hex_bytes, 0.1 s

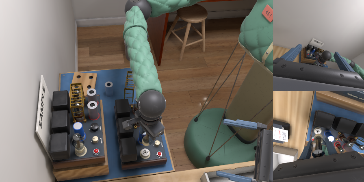R 78 861 470, 0 100 0, -60 0 80, 43. L 232 543 271, -96 12 26, 20 -41 89, 110. Base. Camera 1061, 3 78 62, 100 -4 0

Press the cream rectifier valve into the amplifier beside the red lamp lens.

80880588B800800800B4A800800800800800800000800800800
